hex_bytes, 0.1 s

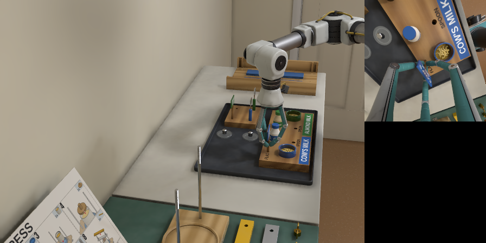R 263 768 1398, 1 100 1, 24 1 -97, 4, tips 0 -9 199, 7 4 199, -6 4 199. Base. Camera 836, -1 44 90, 100 3 0

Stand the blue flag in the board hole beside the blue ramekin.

7FE7FF7F5800800800F82800800800800800800800800800800800800
